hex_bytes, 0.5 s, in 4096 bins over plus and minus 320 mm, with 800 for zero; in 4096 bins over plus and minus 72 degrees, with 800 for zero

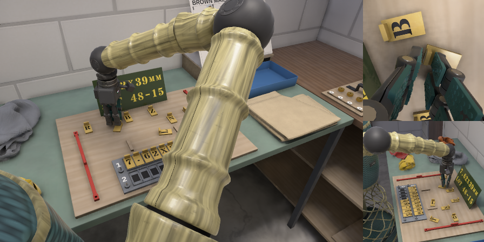R -235 593 775, 0 100 0, -4 0 -100, 16. Base. Camera 632, 1 61 79, 100 -2 0

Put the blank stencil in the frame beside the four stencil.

7FD8007FC80280880BFFF800800800
